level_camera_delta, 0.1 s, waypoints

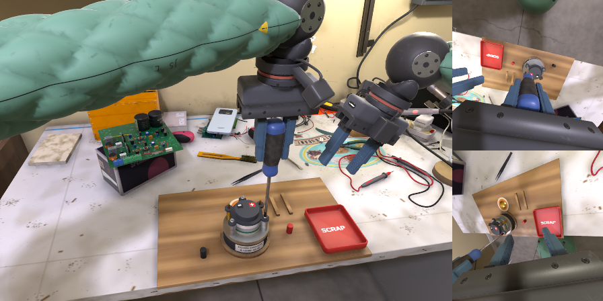R 217 338 464, -42 91 -7, 89 42 16, 60. L 75 272 403, 0 100 0, -99 0 -16, 29. Camera 1261, 0 56 83, 100 -1 0

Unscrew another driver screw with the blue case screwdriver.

R501500500500500500501 L499502499500396500471
